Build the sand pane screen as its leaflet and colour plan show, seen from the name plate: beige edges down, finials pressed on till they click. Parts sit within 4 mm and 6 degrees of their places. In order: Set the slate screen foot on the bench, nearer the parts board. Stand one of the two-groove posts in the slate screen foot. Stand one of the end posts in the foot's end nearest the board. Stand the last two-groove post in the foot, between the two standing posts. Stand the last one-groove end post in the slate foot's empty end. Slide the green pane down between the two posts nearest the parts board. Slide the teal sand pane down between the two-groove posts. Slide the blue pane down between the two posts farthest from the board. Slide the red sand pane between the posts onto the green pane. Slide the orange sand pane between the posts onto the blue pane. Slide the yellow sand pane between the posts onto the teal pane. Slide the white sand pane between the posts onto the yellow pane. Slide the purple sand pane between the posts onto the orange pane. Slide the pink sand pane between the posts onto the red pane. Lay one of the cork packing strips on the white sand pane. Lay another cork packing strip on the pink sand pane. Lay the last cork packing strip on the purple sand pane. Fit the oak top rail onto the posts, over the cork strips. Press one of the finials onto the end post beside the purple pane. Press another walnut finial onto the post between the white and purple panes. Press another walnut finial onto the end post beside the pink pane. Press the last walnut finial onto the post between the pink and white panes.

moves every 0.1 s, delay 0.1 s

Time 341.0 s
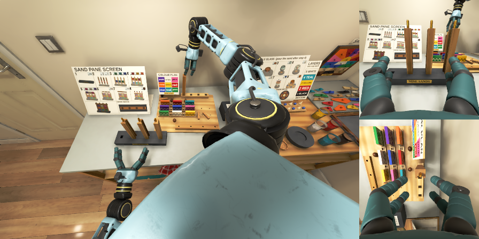C555 R515606413486599499501501600044t519470631i519530631m481530631r481470631e554558344 L445637299502491600600500498112t519566631i519434631m481434631r481566631e430611175 E451555

hold
hold
hold
hold
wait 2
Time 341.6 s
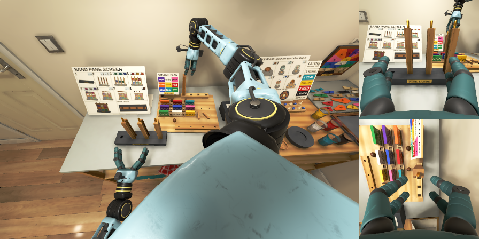C555 R516607414486599500502500600044t519470631i519530631m481530631r481470631e554558344 L445637299502491600600500498112t519566631i519434631m481434631r481566631e430611175 E451555

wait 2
R499503497
R499508497
R498515497499499500500
R497520497
R497522498
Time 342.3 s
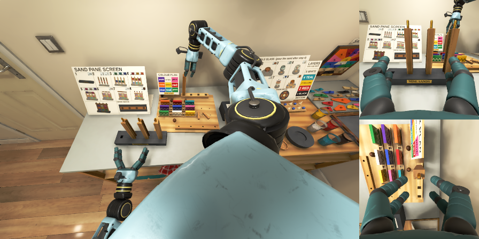C555 R515610414486599500501500600044t519470631i519530631m481530631r481470631e554559344 L445637299502491600600500498112t519566631i519434631m481434631r481566631e429611175 E451555

R497521498
R498516498
R498511498
R499506498
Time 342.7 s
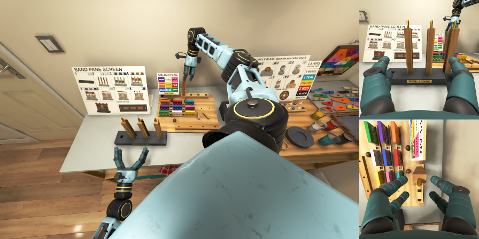C555 R514617414486599499501501600044t519470631i519530631m481530631r481470631e553561344 L445637299502491600600500498112t519566631i519434631m481434631r481566631e430611175 E451555

hold
hold
hold
hold
Rt500511500i500488500m500488500r500512500
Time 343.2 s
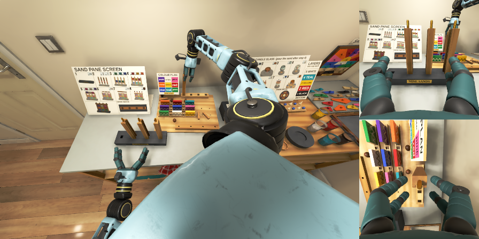C555 R514618414486599499501501600044t519470631i519530631m481530631r481470631e553562344 L445637299502491600600500498112t519566631i519434631m481434631r481566631e430611175 E451555

hold
Rt500512500i500488500m500487500r500512500
Rt500502500i500495499m500495499r500504499
Rt500508497i500487495m500487495r500512495
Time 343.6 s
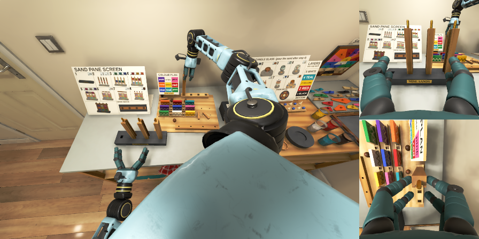C555 R514618414486599499501501600023t519481631i519520631m481518631r481482631e553562344 L445637299502491600600500498112t519566631i519434631m481434631r481566631e430611175 E451555

Rt500514494i500476489m500479490r500521490
Rt500518492i500472487m500476487r500525488
Ri500473487m500483491r500517491
R500495498t500519493i500472487m500486493r500514493
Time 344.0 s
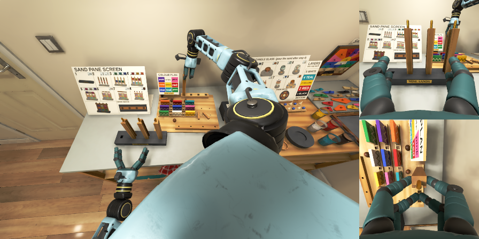C555 R514618414486599499501501600020t519482630i519518630m481505626r481494626e553562344 L445637299502491600600500498112t519566631i519434631m481434631r481566631e430611175 E451555

R501488499501501501500t500518493
R501477499
R500467498
R500458498500500500500
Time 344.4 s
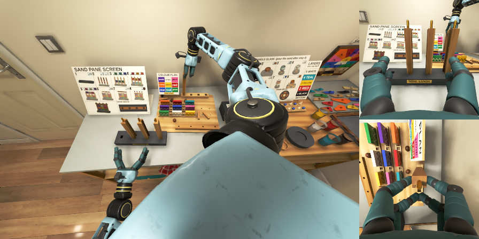C555 R514614414486599500502500600020t519483630i519518631m481505626r481494626e554561343 L445637299502491600600500498112t519566631i519434631m481434631r481566631e430611175 E451555

R500451498
R499442497
R497432495
R490426488
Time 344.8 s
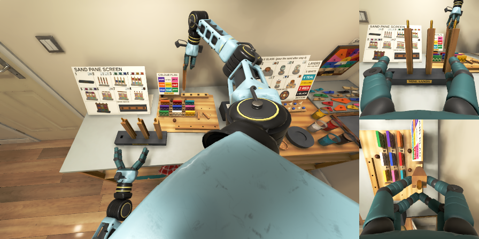C555 R514599414486599500502500600020t519483630i519518631m481505626r481494626e553557344 L445637299502491600600500498112t519566631i519434631m481434631r481566631e430611175 E451555

R479426478
R466434465
R455446454
R446460446
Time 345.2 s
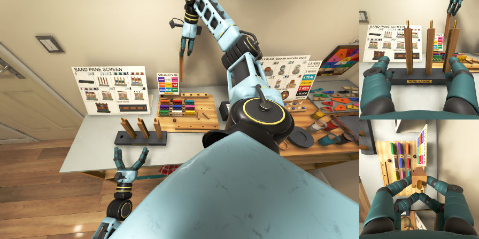C555 R507577407486599500502500600020t519483630i519518631m481505626r481494626e551550345 L445637299502491600600500498112t519566631i519434631m481434631r481566631e429611175 E451555

R441473441e491494502 Le500500501
R438483438499499500500e488494502
R437491437e486491502
R437498436e480495503
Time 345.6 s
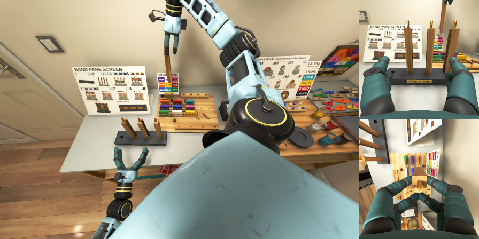C555 R489568390486599501502499600020t519483630i519518631m481505626r481494626e549549346 L445637299502491600600500498112t519566631i519434631m481434631r481566631e430611175 E451555

R437505436e475499503
R437514436
R438521438
R439527439
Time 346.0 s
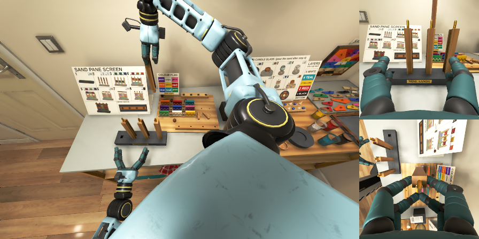C555 R469570371487599501501499600020t519483630i519518631m481505626r481494626e542548346 L445637299502491600600500498112t519566631i519434631m481434631r481566631e430611176 E451555

R441532440
R442537441
R443540442
R444543442
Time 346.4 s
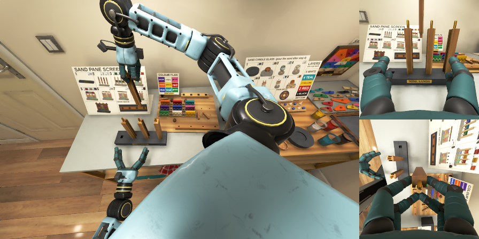C555 R450580354487599501501500600020t519483630i519518631m481505626r481494626e531551347 L445637299502491600600500498112t519566631i519434631m481434631r481566631e430611175 E451555

R444544443
R447545445
R450545448
R458543456
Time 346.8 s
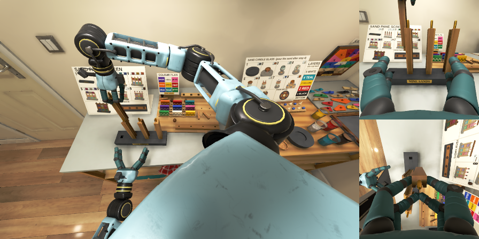C555 R433593337487599500501500600020t519483630i519518631m481505626r481494626e516556343 L445637299502491600600500498112t519566631i519434631m481434631r481566631e430611175 E451555

R469539467
R481534478
R491526488
R497519494
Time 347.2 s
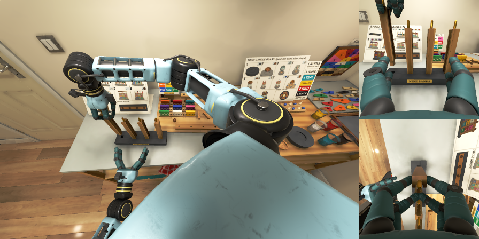C555 R423605328487599500501500600020t519483630i519519631m481505626r481494626e506561339 L445637299502491600600500498112t519566631i519434631m481434631r481566631e430611176 E451555

R499512497
R500507498
hold
R501502499
